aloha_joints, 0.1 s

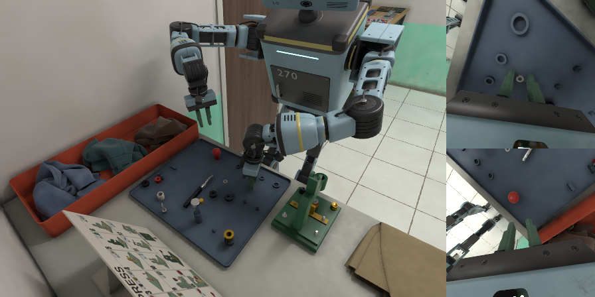R joints 127 45 -104 105 -80 76 0, 499 -196 160, 0 12 -99, 84 -53 -6, 23. L joints 108 15 -102 77 85 -74 -7, 549 60 17, 1 -1 -100, 94 34 1, 26. Torso joints 411. Base. Camera 1079 383 701, -58 -50 -64, -62 78 -5
[1.879, 0.269, -1.772, 1.344, 1.475, -1.294, -0.118, 0.24, 2.216, 0.784, -1.807, 1.831, -1.404, 1.333, 0.007, 0.21, 0.411, 0.000, 0.000, 0.000]

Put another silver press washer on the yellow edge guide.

[1.878, 0.269, -1.772, 1.342, 1.474, -1.292, -0.119, 0.00, 2.216, 0.784, -1.807, 1.831, -1.404, 1.333, 0.007, 0.21, 0.411, 0.000, 0.000, 0.000]
